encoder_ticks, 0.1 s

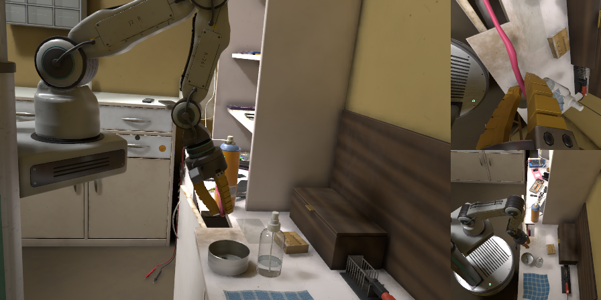R joints 53 53 141 -38 -92, 276 -290 101, 25 -33 -91, 57 -71 41, 15. Torso joints 416. Camera -442 -773 456, 80 55 -24, 58 -81 8
2655,2652,3652,1611,999,15,416

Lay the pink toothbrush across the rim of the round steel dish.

2755,2625,3592,1737,921,5,416
